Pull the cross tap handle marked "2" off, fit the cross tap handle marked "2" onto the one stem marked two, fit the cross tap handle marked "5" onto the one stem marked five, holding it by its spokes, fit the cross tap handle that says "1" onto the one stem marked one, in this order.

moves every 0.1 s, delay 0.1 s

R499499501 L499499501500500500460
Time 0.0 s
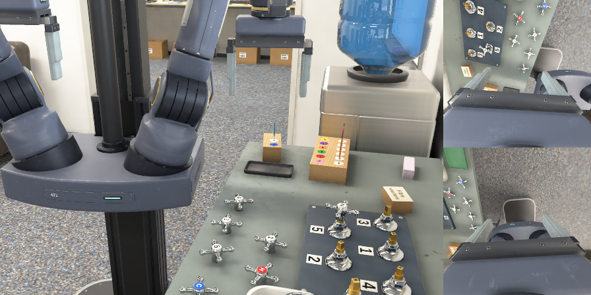C522 R420541422500600500400500509110e363492475 L520552435500600500400500509110e501490511

L504504501500499500460
L511511501500497500460
L521521500500495500500
L531530499500493500500
R500500501 L536535498500492500500
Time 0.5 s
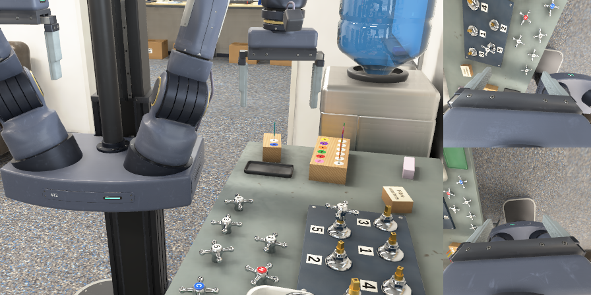C522 R420541422500600500400500509110e363492475 L526559435499600501400499504110e501490509

L537537499499491499500
L537538499499491499500
R499499502 L536538499499491499500
L534539498500491499460
L533541499500491499473
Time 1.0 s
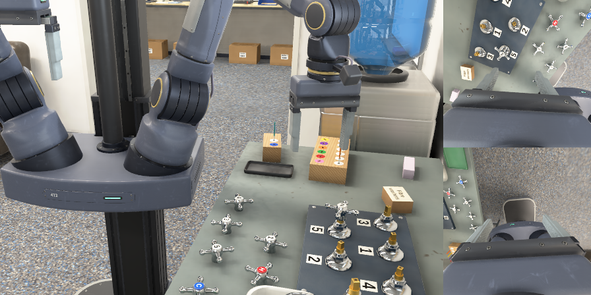C522 R420541422500600500400500509110e363492475 L546579434499600500401499488073e504490495

L528541499500492499500
L520539500499493499500
L511530500499495500500
L505521501500496500500
L502510501
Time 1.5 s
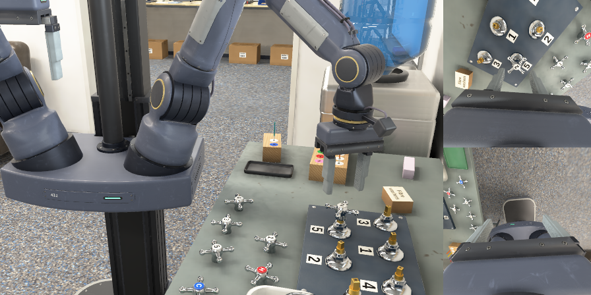C522 R420541422500600500400500509110e363492475 L557599433499600501403500475053e512495478

L499503501
hold
hold
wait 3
L499498501
hold
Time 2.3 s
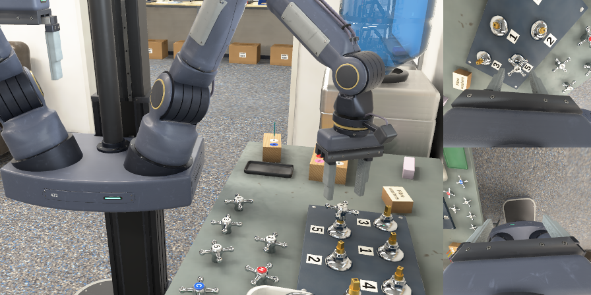C522 R420541422500600500400500509110e363492475 L557600433500600501403500474053e512496478

hold
L499500501
L499508501499499500500
L499516501
L499523501
L499524501
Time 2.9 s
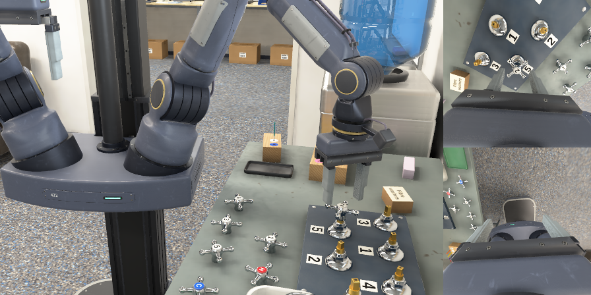C522 R420541422500600500400500509110e363492475 L557604433500600500404500473053e513497476

L499519501
L499512501
L499505501
hold
hold
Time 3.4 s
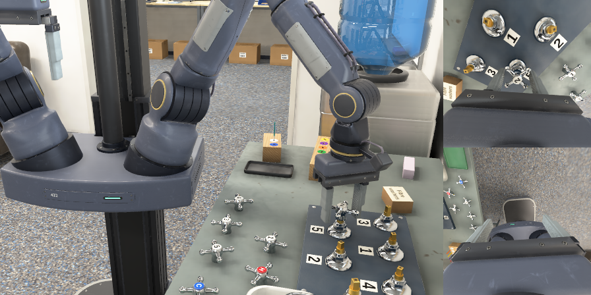C522 R420541422500600500400500509110e363492475 L557613433500600500404500473053e516499472

hold
L500498501500500500460
hold
L499499501
hold
hold
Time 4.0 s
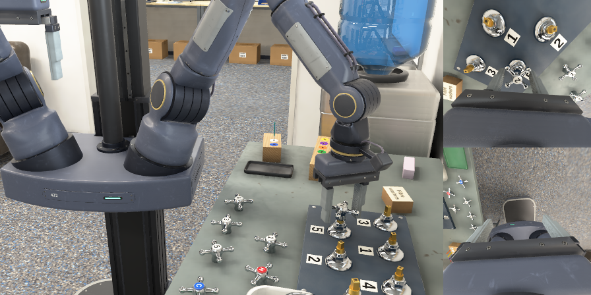C522 R420541422500600500400500509110e363492475 L557613433499600500404500473043e516499472

hold
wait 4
L499497501
L499494501
L499490501
L499487501
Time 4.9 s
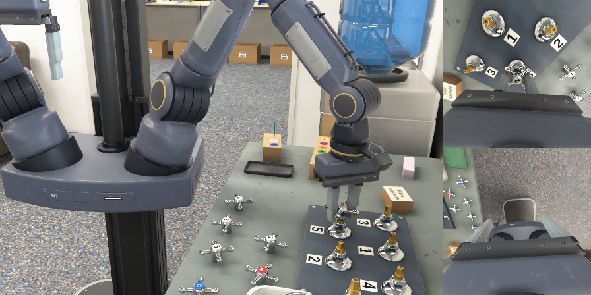C522 R420541422500600500400500509110e363492475 L557612433499600500404499473029e515499472

L499486501
L499487501
L500492501
L500496501
hold
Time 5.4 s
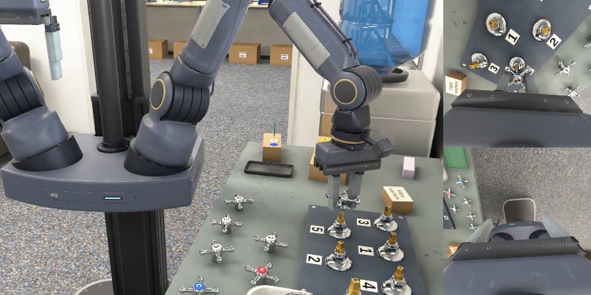C522 R420541422500600500400500509110e363492475 L557607433500600500404500473029e514497475

hold
L498491499500503499500
L497483495500507500500
L495479485500512500500
L493482476501515500500
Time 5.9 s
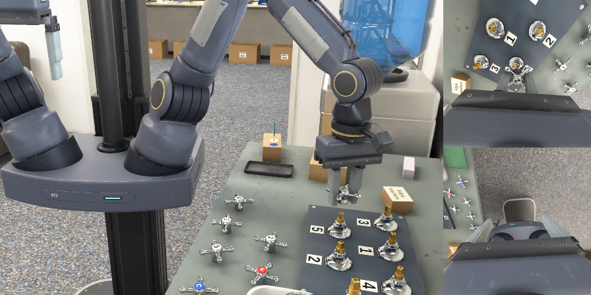C522 R420541422500600500400500509110e363492475 L556602432500600500402500480029e513496476

L491489470501516500500
L490495467500516500500
L490499466500516500500
L490501468500516500500
L493504478500512500500
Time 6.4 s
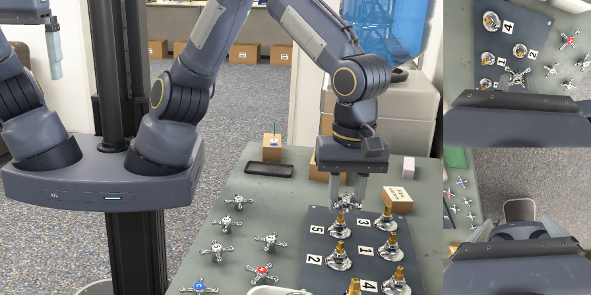C522 R420541422500600500400500509110e363492475 L552599413500600502401500513029e514500468

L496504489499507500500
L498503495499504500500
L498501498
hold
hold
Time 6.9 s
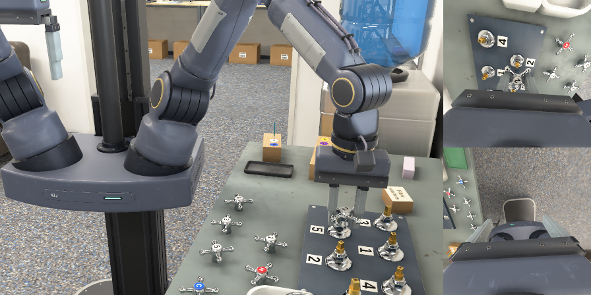C522 R420541422500600500400500509110e363492475 L551601409500600501402500520029e514501465

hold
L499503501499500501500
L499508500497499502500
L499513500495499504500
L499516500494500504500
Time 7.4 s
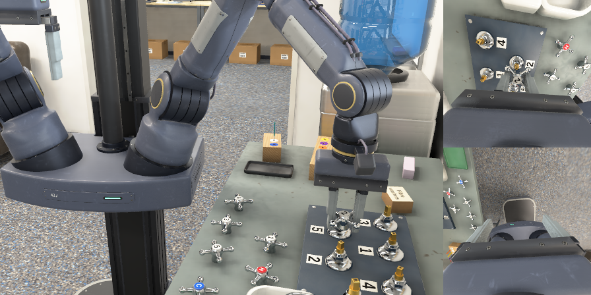C522 R420541422500600500400500509110e363492475 L551604409497600497402497519029e516502465

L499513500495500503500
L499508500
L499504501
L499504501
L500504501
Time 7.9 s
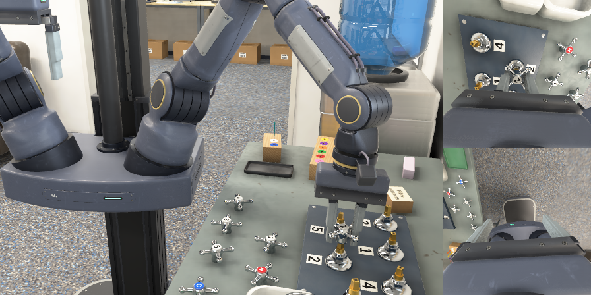C522 R420541422500600500400500509110e363492475 L551609409494600493402495519029e518504464

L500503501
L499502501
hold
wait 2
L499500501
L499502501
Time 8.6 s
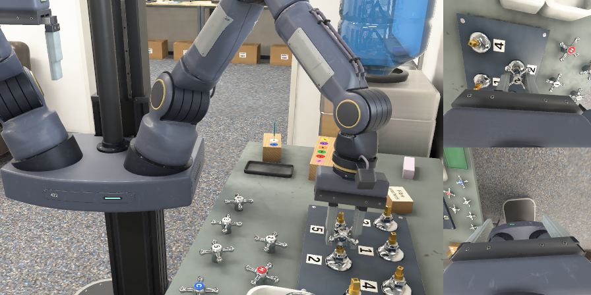C522 R420541422500600500400500509110e363492475 L551611409494600493402496519029e518504464

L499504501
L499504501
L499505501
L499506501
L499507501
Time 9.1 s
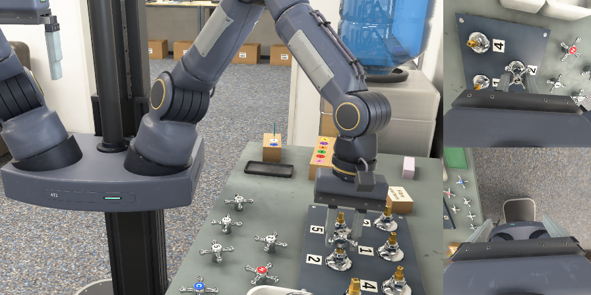C522 R420541422500600500400500509110e363492475 L551612409494600493402496519029e518505463

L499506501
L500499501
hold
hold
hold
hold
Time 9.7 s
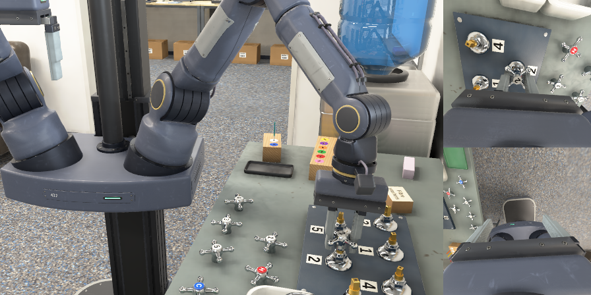C522 R420541422500600500400500509110e363492475 L551613409494600493402495519029e519505463

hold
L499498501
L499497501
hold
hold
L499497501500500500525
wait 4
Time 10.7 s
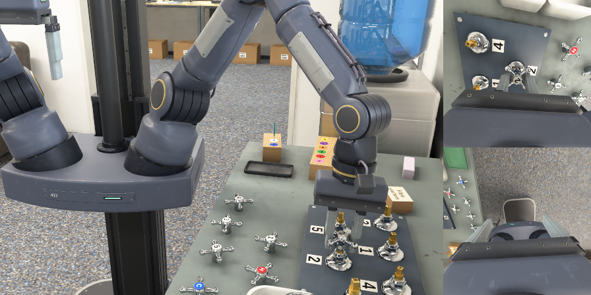C522 R420541422500600500400500509110e363492475 L551612409494600493402495519038e518505463

hold
hold
hold
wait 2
L500487502
L499474503500501500500
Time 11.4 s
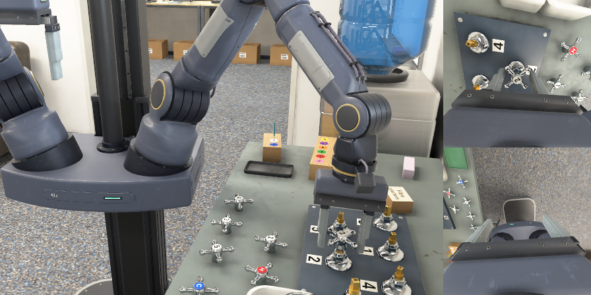C522 R420541422500600500400500509110e363492475 L551612409494600493402495519054e518504464

L486468504500504499500
L469472505501507498500
L457481507501509498500
L452491508501509499500
L449497509502509499500
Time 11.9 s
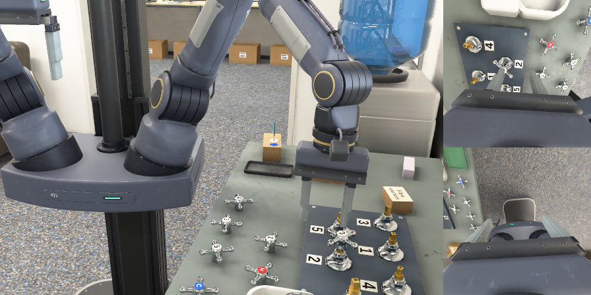C522 R420541422500600500400500509110e363492475 L540600410496600495404497528054e512498472

L449499510502509498500
L450499510501510498500
L450500510501509499500
L451505509502509499500
L454512509502509499500
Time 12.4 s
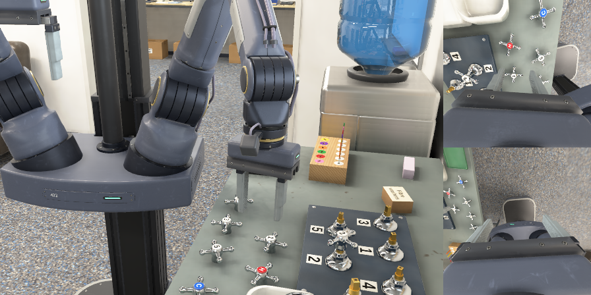C522 R420541422500600500400500509110e363492475 L511599415498600498411499545054e506493478

L464521507501509499500
L478526505501507499500
L488523503501505499500
L495516502500503500500
L499507501
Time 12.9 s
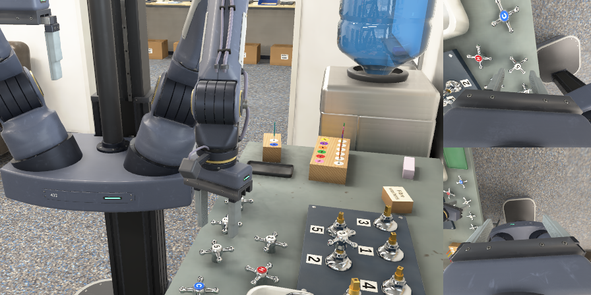C522 R420541422500600500400500509110e363492475 L498610417500600500417500555054e505495471

hold
hold
hold
L500508501
L500517501
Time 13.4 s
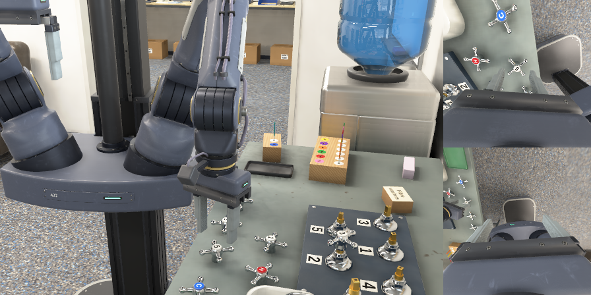C522 R420541422500600500400500509110e363492475 L498612417500600500417500556054e505495470

L499524501
L499525501
L500519502
L500512501
hold
